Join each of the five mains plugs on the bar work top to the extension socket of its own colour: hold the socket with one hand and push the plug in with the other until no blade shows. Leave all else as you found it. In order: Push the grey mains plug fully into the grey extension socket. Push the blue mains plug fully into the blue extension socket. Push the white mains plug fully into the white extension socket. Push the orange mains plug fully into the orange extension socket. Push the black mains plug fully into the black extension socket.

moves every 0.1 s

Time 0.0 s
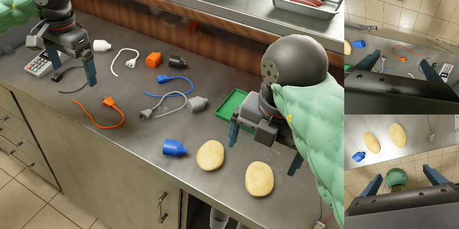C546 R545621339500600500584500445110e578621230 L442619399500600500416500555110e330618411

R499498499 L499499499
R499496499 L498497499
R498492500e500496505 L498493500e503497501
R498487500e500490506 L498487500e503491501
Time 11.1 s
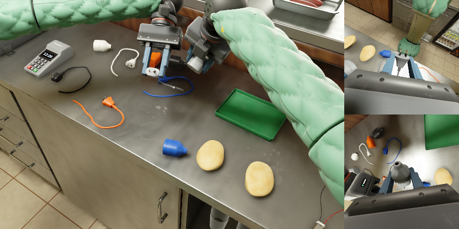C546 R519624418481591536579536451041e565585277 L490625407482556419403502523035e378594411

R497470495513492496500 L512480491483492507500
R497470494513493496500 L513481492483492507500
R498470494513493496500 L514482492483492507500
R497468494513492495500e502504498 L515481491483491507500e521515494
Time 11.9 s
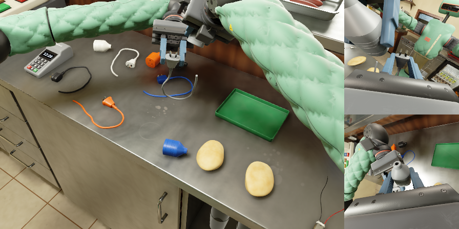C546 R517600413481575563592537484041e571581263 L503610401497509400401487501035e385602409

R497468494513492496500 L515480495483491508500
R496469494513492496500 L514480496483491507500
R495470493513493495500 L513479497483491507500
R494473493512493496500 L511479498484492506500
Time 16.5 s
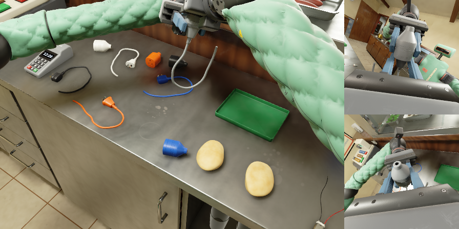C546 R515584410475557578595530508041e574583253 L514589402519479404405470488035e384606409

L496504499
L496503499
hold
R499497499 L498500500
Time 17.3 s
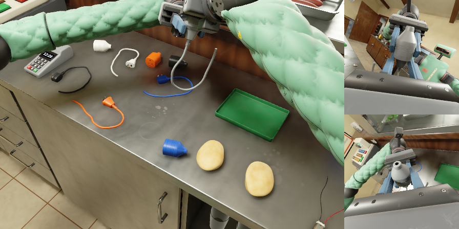C546 R514585409475558578595530508041e575583253 L513590402519478404405470488035e383608409

hold
R498499499 L498498500500500500517
R498500499 L498499502
R499507501496503501500 L496502513501499500500
R500515503493505502500 L494505523502499502500e514498495
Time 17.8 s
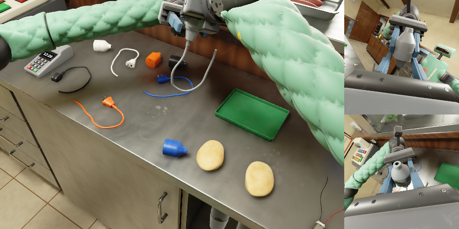C546 R514586409476559577595531506041e574583254 L513591404519479404406470488052e384608409

R500521506490507503500 L493508526504496505500
R500525506488508504500 L495510522507493509473
R501529503485509505500 L495511524510491511500
R501532500485509505500 L495511526511490512500
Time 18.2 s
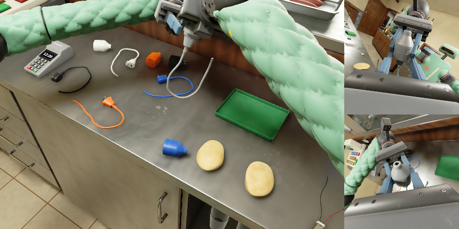C546 R514594414479567572593536493041e572583260 L512598411526492404411459479042e381603410

R504535498483509505500 L495511527510488512500
R502536500484507503500e491501523 L494511525510489512500
R499535503485506503500e490502525 L496513521509490512500
R499526506488508503500e490506525 L498519515510491513500
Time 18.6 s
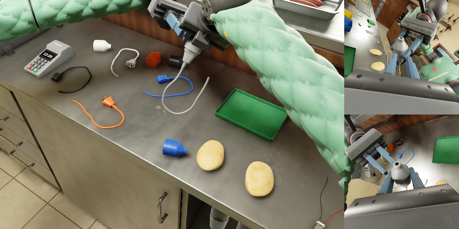C546 R516608415482579558588539474041e570582265 L511604421540512409424449460025e375596412

R500524505488508504500e490508525 L497523515511491513500
R501524504488508504500 L497521515511491513500
R501524504488508505500 L497522514511491514500
R500524505488508505500 L497522513511491514500e509487497
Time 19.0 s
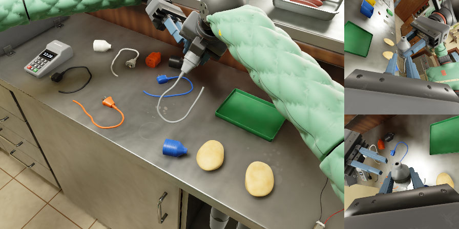C546 R516619417482587545581539457041e567584272 L510614427547534418441443443025e371589412

R500524505488508504500 L496523514511491513500e510486497
R500524505488508504500 L496522515511491513500
R500524504488508505500 L496522516512491514500
R500524504488508505500 L496522515512491514500
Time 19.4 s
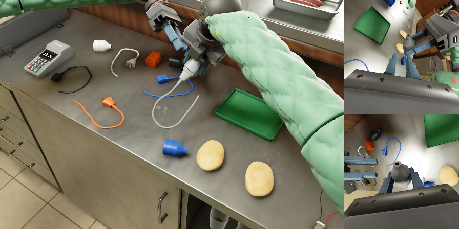C546 R517630420481593531573535441041e563586280 L509625434548555431460444427025e370581411

R501523504489508504500 L496521515511491513500
R500523505489508504500 L495522515511491513500
R500524504488508504500 L495521515511491513500
R500525504488508504500 L495521515511491514500
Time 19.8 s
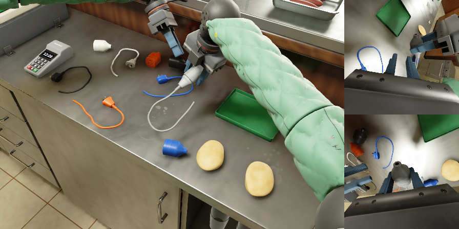C546 R517641422477596517563528428041e559590288 L508635441544573447481450415025e371574410

R500523504488508504500 L495520515511491514500
R500522504488508505500 L495520515512491513500e527492492
R499523504488508505500e479516528 L495520515512491514500e530493490
R500523503489508504500 L494520515511492514500e532499491
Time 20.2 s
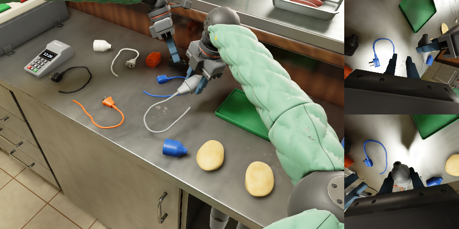C546 R517652424472596503552518417041e553595296 L506644448534587465501463407025e377567407

R499523502489508504500 L494520515511492514500e532507493
R500523502488508504500 L494520515511491513500e529513495
R499524501488507505500 L494521514511491513500e529518496
R499523500489507504500 L493521515511491514500e531520495
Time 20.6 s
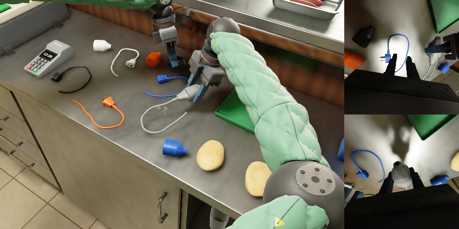C546 R517662426465593490542506409041e547601303 L503653455519597482518479404025e384566404

R499521499492505503500 L493521514511491514500e531523495
R499519499495504502500 L495519511511492513500e531525495
R499515498 L496517507509494509500e526529499
R499512498500501500517 L497515503506496506500e521530500
